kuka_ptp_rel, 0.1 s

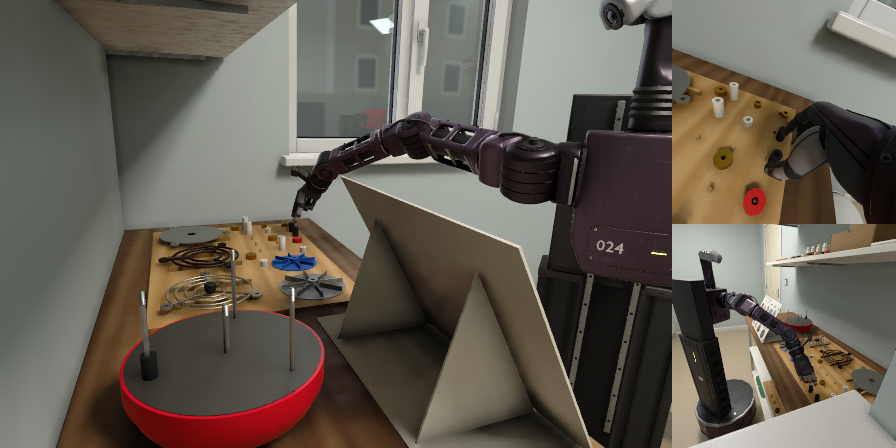R joints 71 128 -118 52 94 -31 84, -132 -792 72, 24 -28 -93, -76 -65 0, 27, tips 13 12 105, 13 67 105, 6 36 63, -8 34 55, -18 32 50. Torso joints 631. Base. Camera 893 -93 375, -85 -47 -25, -49 87 2

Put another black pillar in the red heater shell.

PTP_REL {A1 1.68, A2 -0.56, A3 -1.77, A4 -0.98, A5 -0.51, A6 0.84, A7 0.87}
GRIP(22.1)
SET_thumb({thumb_x -0.1, thumb_y 5.3, thumb_z 0.1})
SET_index({index_x -0.1, index_y -5.8, index_z 0.1})
